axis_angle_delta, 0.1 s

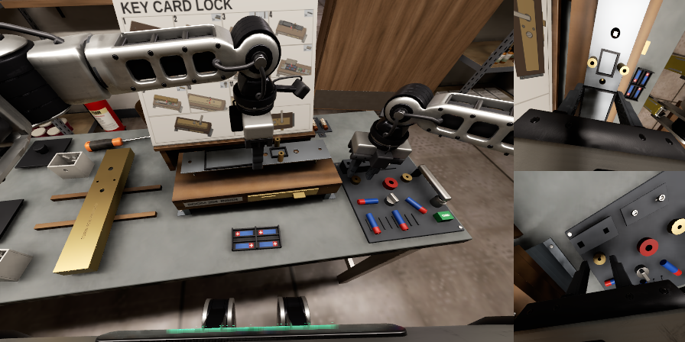R 425 -281 40, 0 1 -100, -17 -99 -1, 38. L 411 -5 143, 0 0 -100, -99 -10 0, 57. Base. Head -1 53. Camera 115 -2 468, 60 -1 -80, -2 -100 0

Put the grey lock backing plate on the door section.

right position: 0.0 0.0 0.0
left position: 0.0 0.0 -0.9; rotation: 0.11 -0.99 0.06 0.3; gripper: 4.7
base: 0.0 0.0 0.0
